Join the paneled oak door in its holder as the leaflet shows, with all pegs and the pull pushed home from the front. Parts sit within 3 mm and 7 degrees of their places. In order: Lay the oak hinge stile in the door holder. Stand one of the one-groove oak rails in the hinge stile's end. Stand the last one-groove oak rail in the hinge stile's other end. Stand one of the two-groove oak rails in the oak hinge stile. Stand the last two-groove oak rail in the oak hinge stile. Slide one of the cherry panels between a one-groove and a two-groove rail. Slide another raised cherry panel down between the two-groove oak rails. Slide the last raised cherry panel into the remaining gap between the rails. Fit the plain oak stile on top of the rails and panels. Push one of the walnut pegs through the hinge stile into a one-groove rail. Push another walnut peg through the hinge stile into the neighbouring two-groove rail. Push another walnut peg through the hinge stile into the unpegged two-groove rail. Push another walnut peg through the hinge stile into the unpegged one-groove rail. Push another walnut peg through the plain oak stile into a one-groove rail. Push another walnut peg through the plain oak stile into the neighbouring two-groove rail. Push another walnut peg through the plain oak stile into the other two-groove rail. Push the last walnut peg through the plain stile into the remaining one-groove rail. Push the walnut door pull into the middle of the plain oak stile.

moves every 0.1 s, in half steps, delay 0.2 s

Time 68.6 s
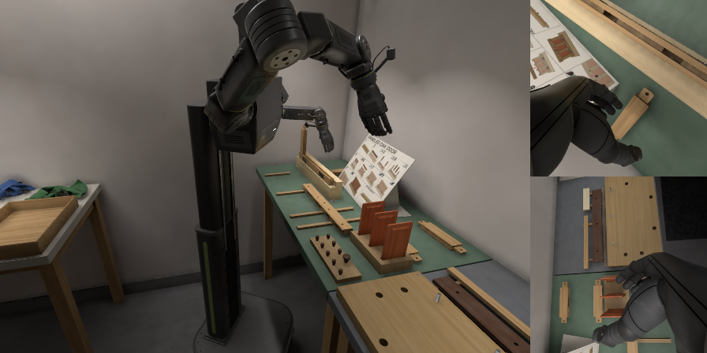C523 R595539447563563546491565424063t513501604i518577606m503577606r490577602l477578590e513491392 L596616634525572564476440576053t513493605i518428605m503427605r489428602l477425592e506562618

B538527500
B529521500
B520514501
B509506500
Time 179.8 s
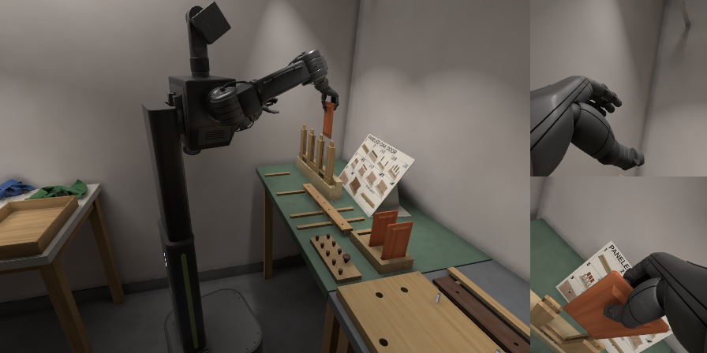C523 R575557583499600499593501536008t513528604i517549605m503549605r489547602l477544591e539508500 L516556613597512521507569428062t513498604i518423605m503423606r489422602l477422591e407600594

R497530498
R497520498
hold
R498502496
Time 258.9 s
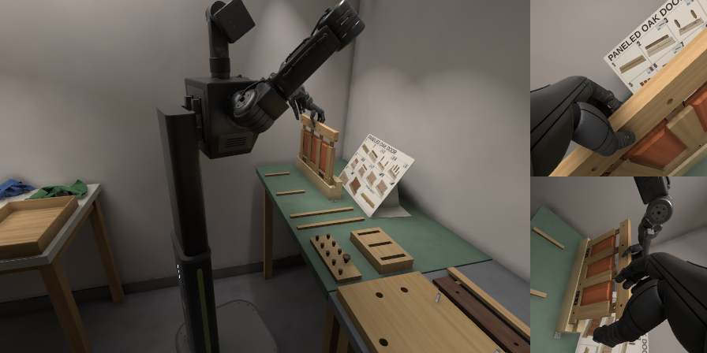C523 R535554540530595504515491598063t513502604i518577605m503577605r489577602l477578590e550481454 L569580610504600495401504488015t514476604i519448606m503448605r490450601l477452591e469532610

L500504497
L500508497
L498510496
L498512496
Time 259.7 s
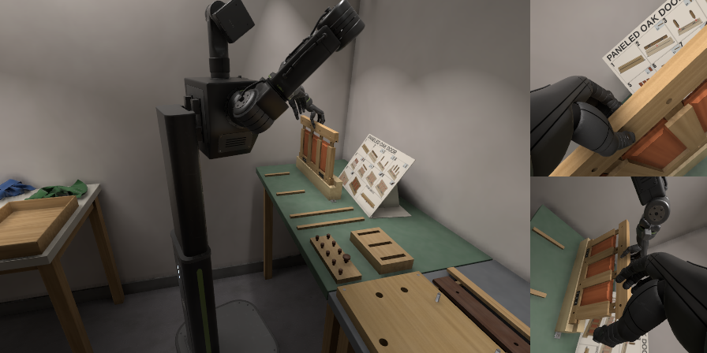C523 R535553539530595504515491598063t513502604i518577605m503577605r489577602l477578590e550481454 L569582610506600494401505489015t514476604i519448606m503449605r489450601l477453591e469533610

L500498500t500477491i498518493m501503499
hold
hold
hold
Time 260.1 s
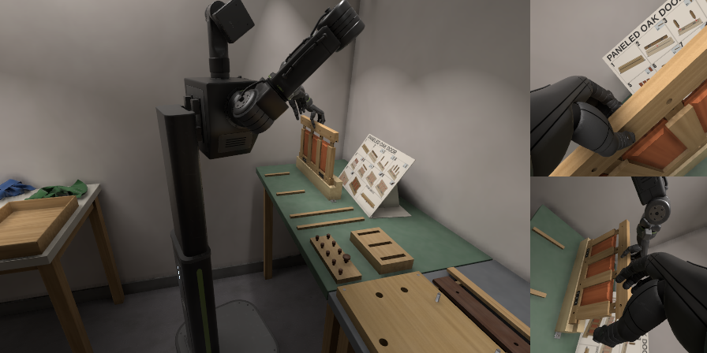C523 R535554540530595504515491598063t513502604i518577605m503577605r489577602l477578590e550481454 L570582610505600494401505489015t514476604i519448606m504449605r489450601l477453591e469533610

hold
hold
L497496498
L497492498
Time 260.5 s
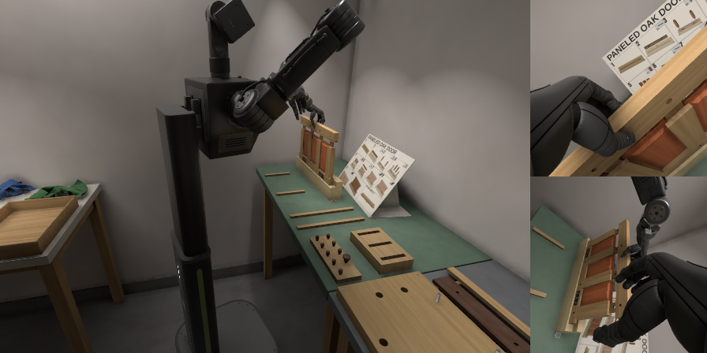C523 R535554540530595504515491598063t513502604i518577605m503577605r489577602l477578590e550481454 L569582610505600494401505489015t514476604i519448606m504448605r489450601l477452591e469533610

L497488498
L498486496
hold
hold
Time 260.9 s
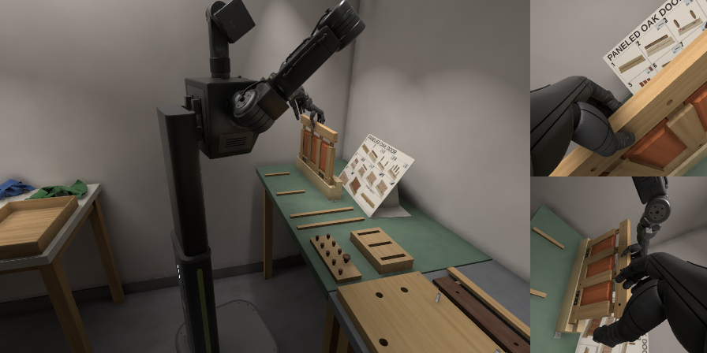C523 R535554540530595504515491598063t513502604i518577605m503577605r489577602l477578590e550481454 L569581610505600494401504489015t513476604i519448606m504448605r489450601l477452591e469533611

hold
L498494496
hold
hold
hold
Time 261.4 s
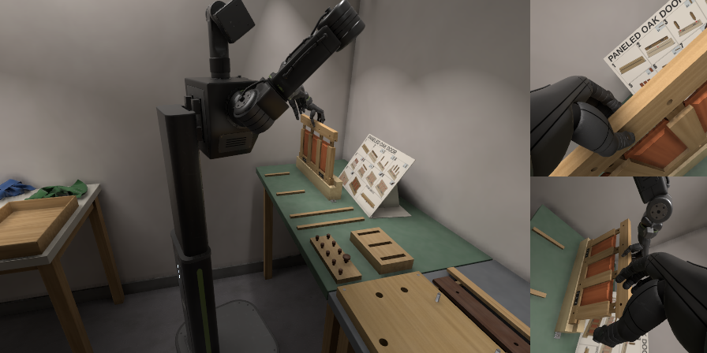C523 R535554540530595504515491598063t513502604i518577605m503577605r489577602l477578590e550481454 L569580610505600494401504489015t513476604i519448606m504448605r489450601l477452591e469532611

hold
L499496494
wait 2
L499498494
L500498493499500502500
L503502492498500503500
L502504494496500505500
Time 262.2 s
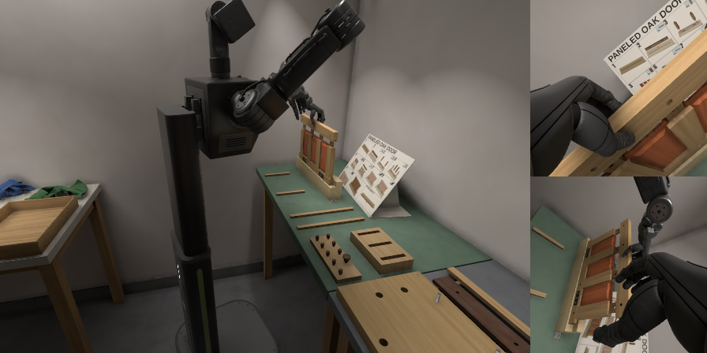C523 R535554540530595504515491598063t513502604i518577605m503577605r489577602l477578590e550481454 L569580610505600494401504489015t513476604i519448606m504448605r489450601l477452591e469532611

L501506496
L498508496t500477492r501503499l499501500
L499510494
L498510496
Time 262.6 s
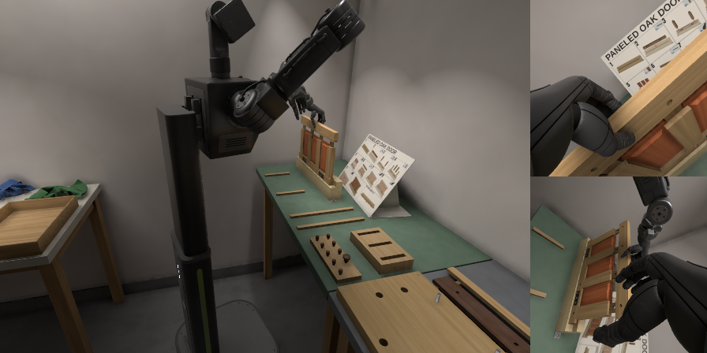C523 R535554540530595504515491598063t513502604i518577605m503577605r489577602l477578590e550481454 L570582609503600492401502489015t513476604i519448606m504448605r490450601l477452591e470533610

L498510496
L498510496
L498512496l501502499
L498512496
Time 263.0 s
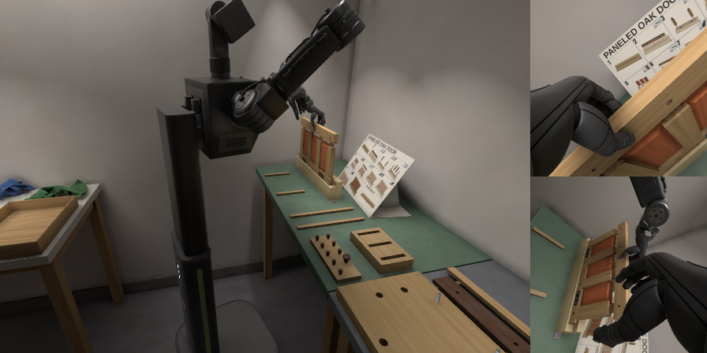C523 R535554540530595504515491598063t513502604i518577605m503577605r489577602l477578590e550481454 L570584609503600492401502489015t513476604i519448606m504448605r490450601l476452591e470534610

L498512496
L499510494t501475491i498519492m500504499
L499510494
L499510494
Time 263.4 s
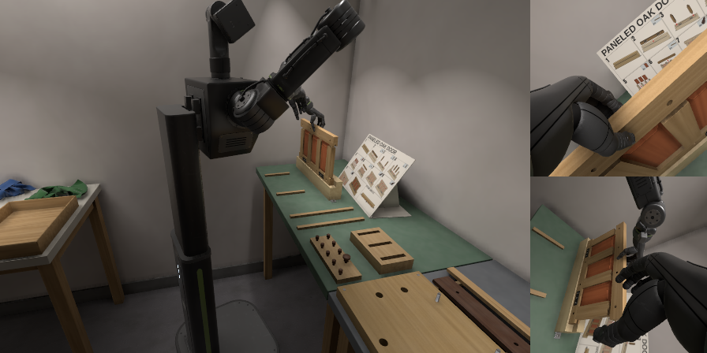C523 R535554540530595504515491598063t513502604i518577605m503577605r489577602l477578590e550481454 L570587609503600492401502489015t513476604i518448606m504449605r490451601l476453591e470535610

L498510496
L498510496
L498508496
hold
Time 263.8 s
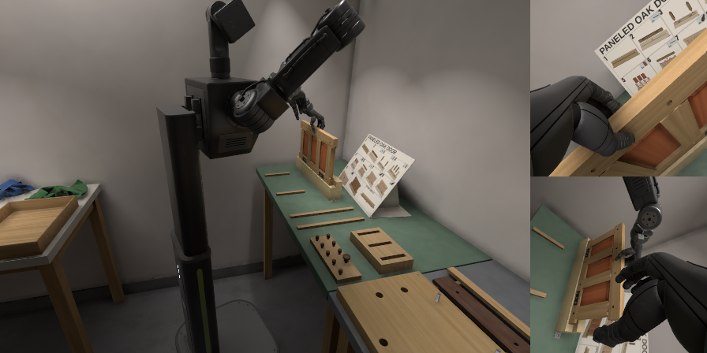C523 R535554540530595504515491598063t513502604i518577605m503577605r489577602l477578590e550481454 L570589609503600492401502489015t513476604i518448606m504449605r490451601l476453591e471536610

hold
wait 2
L500498497
hold
hold
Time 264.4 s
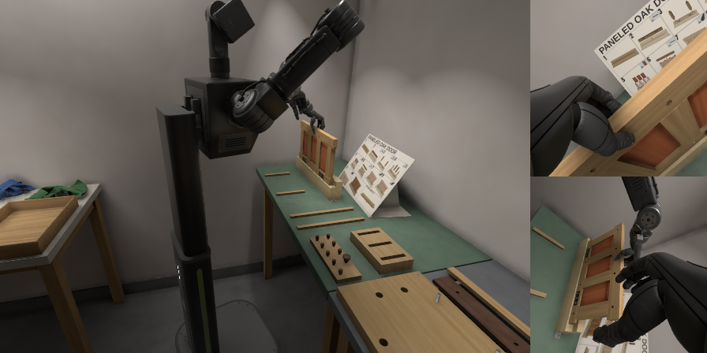C523 R535554540530595504515491598063t513502604i518577605m503577605r489577602l477578590e550481454 L570589609503600492401502489015t513476604i518448606m504449605r490451601l476453591e471536610

hold
L498496496
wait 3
L498498496t501482494i499513495m500503499r500502499l501501500
Lt500495499i500504499m500501500r500501500l501500500
Lt500501500i500499500m500499500r500499500l500499500
Lt500501500i500499500m500498500r500498500l500499500
Lt500501500i500498500m500498500r500497500l500498500
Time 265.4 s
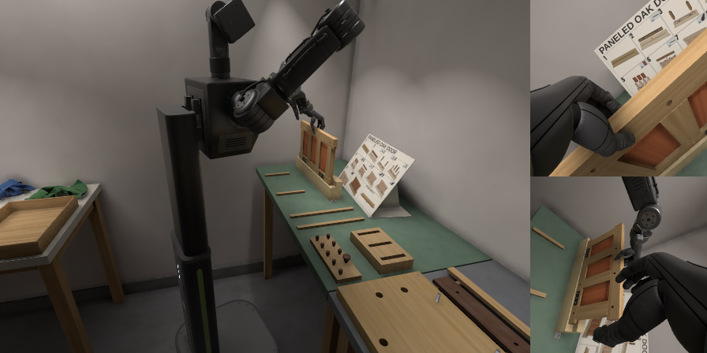C523 R535554540530595504515491598063t513502604i518577605m503577605r489577602l477578590e550481454 L570589609503600492401502489018t513478605i517447606m504448606r490450602l477452591e471536610

Lt500502500i500498500m500497500r500497500l500497500
Lt500505500i500493500m500493500r500492500l499491500
Lt500509500i500491500m500490500r500490500l500486501
Lt500506500m499492500r500490500l500488501
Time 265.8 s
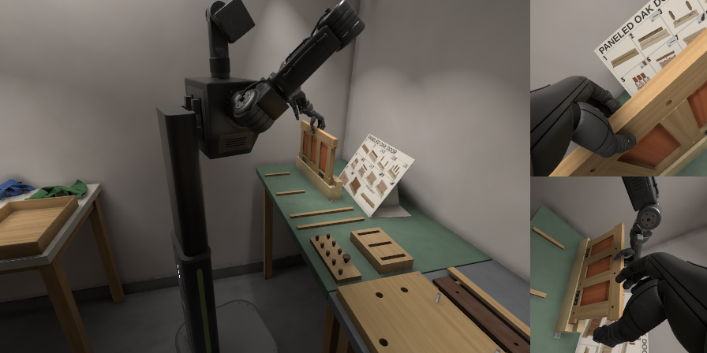C523 R535554540530595504515491598063t513502604i518577605m503577605r489577602l477578590e550481454 L570589609503600492401502489024t513480605i517444606m504444605r490446602l476448591e471536610

Lt500503500l501491500
hold
Lt500499500
hold
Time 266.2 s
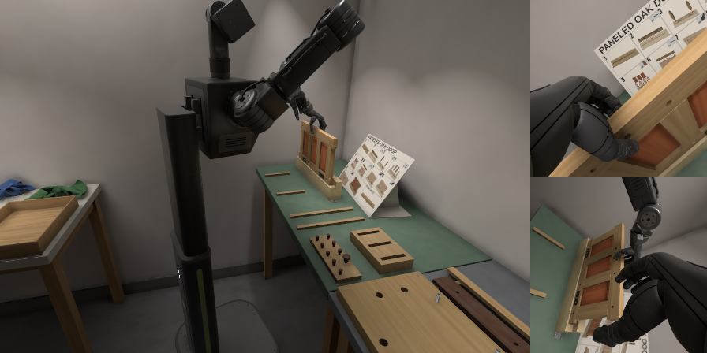C523 R535554540530595504515491598063t513502604i518577605m503577605r489577602l477578590e550481454 L570589609503600492401502489037t513486605i517436606m503437606r490436602l476435592e471536610

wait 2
L500500497
L500496497
L498480499
L497460500
L496442499
L497434498
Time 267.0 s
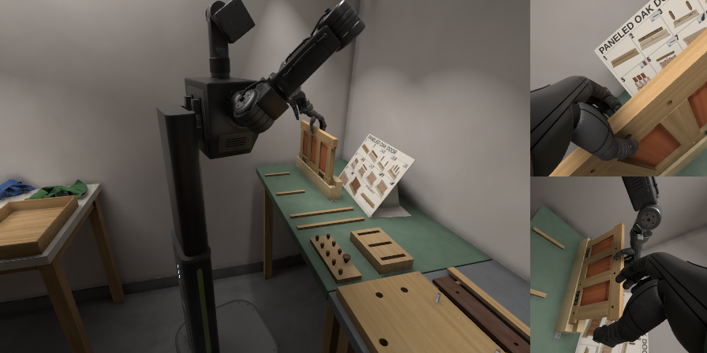C523 R535554540530595504515491598063t513502604i518577605m503577605r489577602l477578590e550481454 L570588609503600492401502489036t513485605i517436606m503436606r490436602l476434592e471535610

L499436494
L500448493
L500466493
L499482494
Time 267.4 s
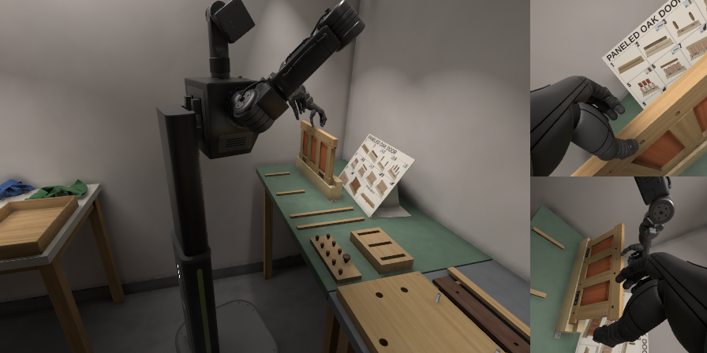C523 R535554540530595504515491598063t513502604i518577605m503577605r489577602l477578590e550481454 L569578610503600492401502489036t513485605i517436606m503436606r490436602l476434592e470532610

hold
hold
hold
hold
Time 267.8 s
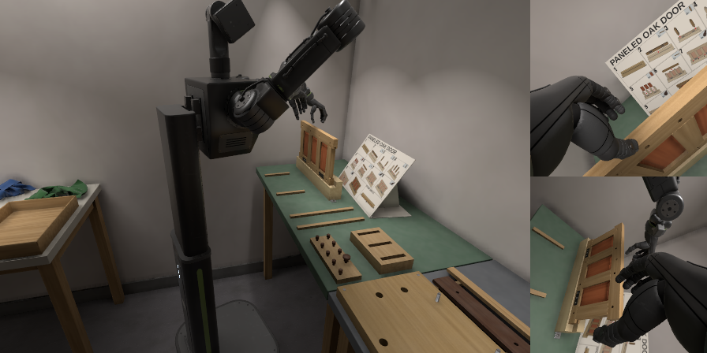C523 R535554540530595504515491598063t513502604i518577605m503577605r489577602l477578590e550481454 L570575609503600492401502489036t513485605i517436606m503436606r490436602l476434592e470531610

Lt500503501i500496501m500504498r500501500
Lt500511501i498487501m501518487r500513495l501506500
Lt500520500i496480499m501524474r501526480l504521492
Lt500522498i496480497m501521462r501528464l506532475
Li497487497m501511473r502517461l505526462
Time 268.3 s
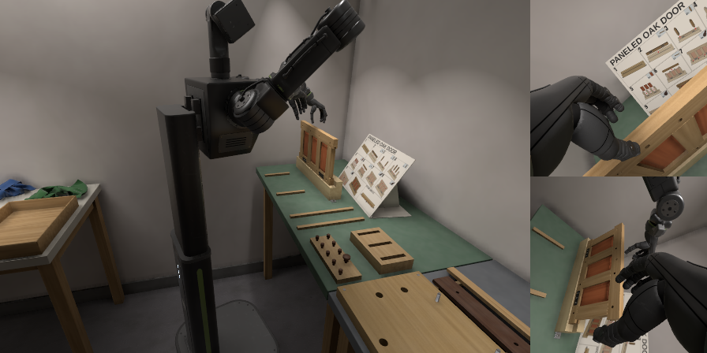C523 R535554540530595504515491598063t513502604i518577605m503577605r489577602l477578590e550481454 L570575609503600492401502489043t513495606i516424607m504453593r489449596l478442591e470531610

Lm501503483r501505473l502511469
Ll500501483
Ll500499494
Ll501500497
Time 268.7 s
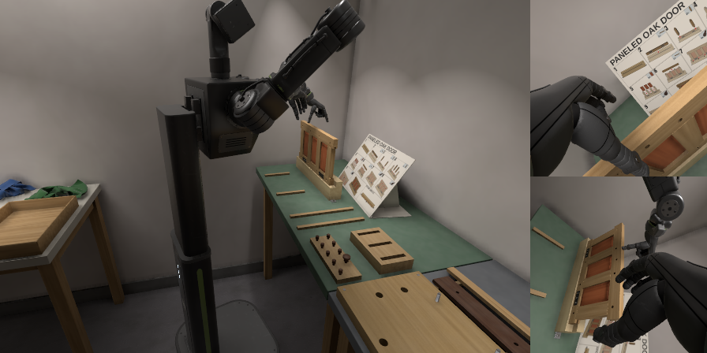C523 R535554540530595504515491598063t513502604i518577605m503577605r489577602l477578590e550481454 L570575609503600492401502489060t512510603i513411604m505463563r491466556l482467553e470531610

L498494496m500500499
L498484496
L498466496
L498442496
L500424497e506468495
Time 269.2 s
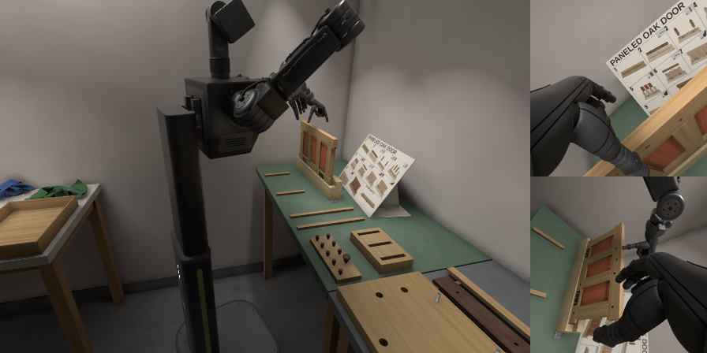C523 R535554540530595504515491598063t513502604i518577605m503577605r489577602l477578590e550481454 L570574609503600492401502489060t512510603i513411604m505463562r492466556l482467550e470531610

L498426496e509468494
L499440494e509474494
L498464496e508486496
Le507494498
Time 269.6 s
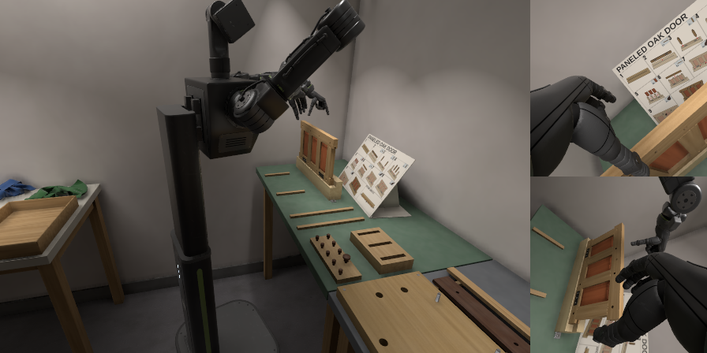C523 R535554540530595504515491598063t513502604i518577605m503577605r489577602l477578590e550481454 L570562609503600492401502489060t512510603i513411604m505463562r492466556l482467550e470526610

hold
hold
hold
hold
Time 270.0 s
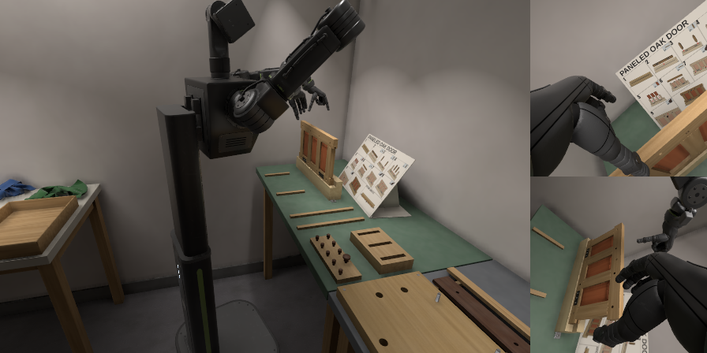C523 R535554540530595504515491598063t513502604i518577605m503577605r489577602l477578590e550481454 L570560609503600492401502489060t512510603i513411604m505463562r492466556l482467550e471525609

B498496496
B493486487
B487473476
L502492481 B481461465
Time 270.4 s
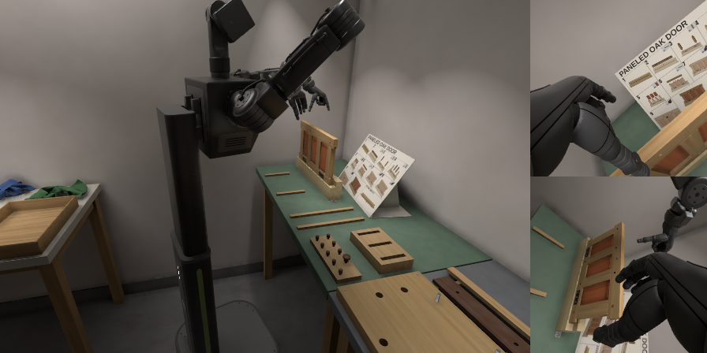C523 R536554538530595503516492598063t513502604i518577605m503577605r489577602l477578590e549481450 L571560607503600491400502491060t512510603i513411604m505463562r492466556l482467550e473525607

B476452456
B472447451
B472446450
B474450453
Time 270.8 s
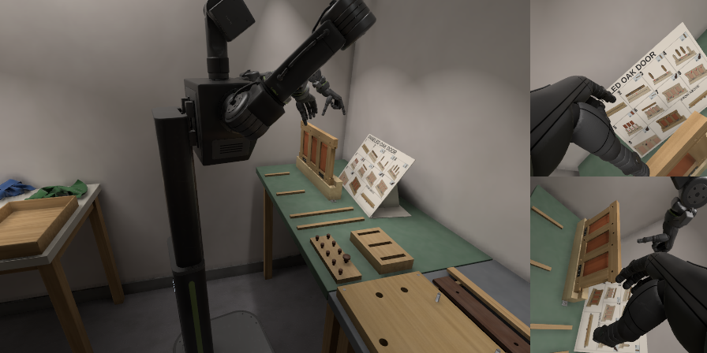C523 R543554504530595500528491596063t513502604i518577605m503577605r489577602l477578590e545481416 L586559568502600492400502503060t512510603i513411604m505463562r492466556l482467550e488524582

B478457460
B483467470
B490480481
hold
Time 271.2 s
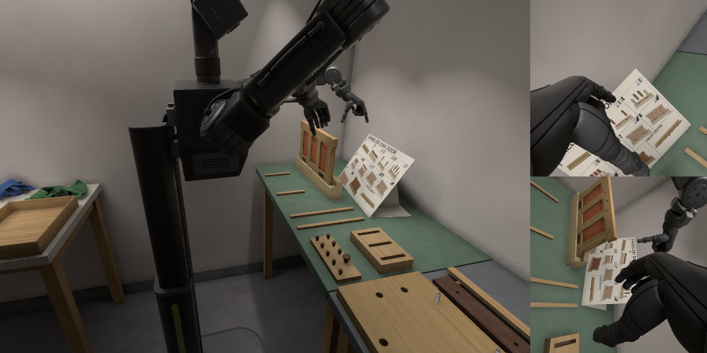C523 R544553470530595497540491591063t513502604i518577605m503577605r489577602l477578590e537481387 L595559528501600492401502515060t512510603i513411604m505463562r492466556l482467550e499525557

hold
hold
hold
hold
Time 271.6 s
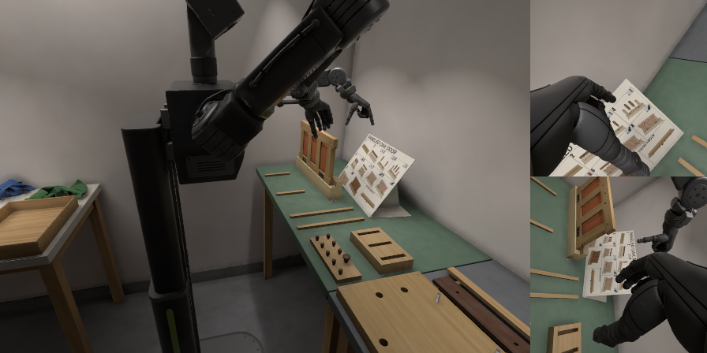C523 R544554471530595496540491591063t513502604i518577605m503577605r489577602l477578590e536481384 L596560529500600491401502516060t512510603i513411604m505463562r492466556l482467550e500525554

hold
hold
hold
hold
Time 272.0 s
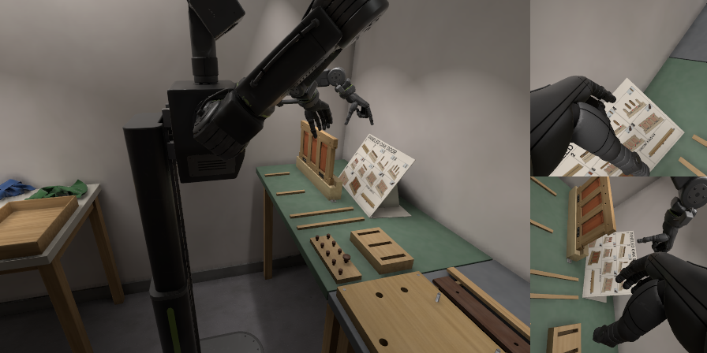C523 R544553469530595496540491591063t513502604i518577605m503577605r489577602l477578590e535481383 L595559527501600492401502516060t512510603i513411604m505463562r492466556l482467550e500525554

hold
hold
hold
hold
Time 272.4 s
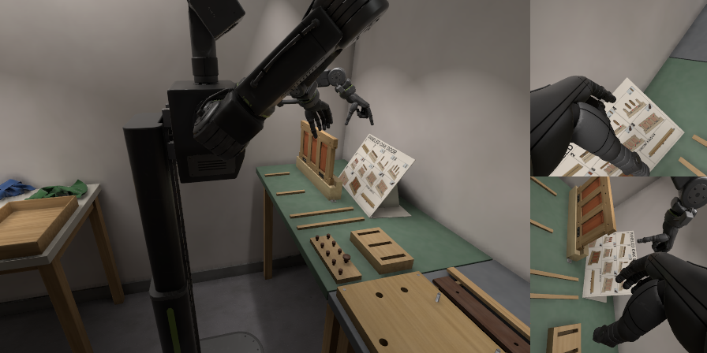C523 R544554471530595496540491591063t513502604i518577605m503577605r489577602l477578590e536481383 L596560528501600491401502516060t512510603i513411604m505463562r492466556l482467550e500525554

L490514483t500496501i500504501
L483532470500502500500t500491501i500509501
L470560450503504500500t500488501i500513501
L461578436503508500500t500487500i500514500
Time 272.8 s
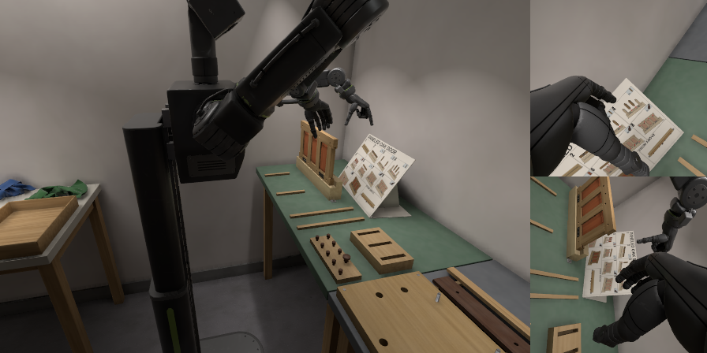C523 R544554470530595496540491591063t513502604i518577605m503577605r489577602l477578590e535481383 L595562526501600491401502516055t513507604i513416605m505463562r492466556l482467550e500526555

L453594423503508500500t500488500i500513500
L449600415503508500500t500488500i500513500
L447604411503510500500t500487500i500513500e503532500
L446606408504510501500t500488500i500505500e512534491
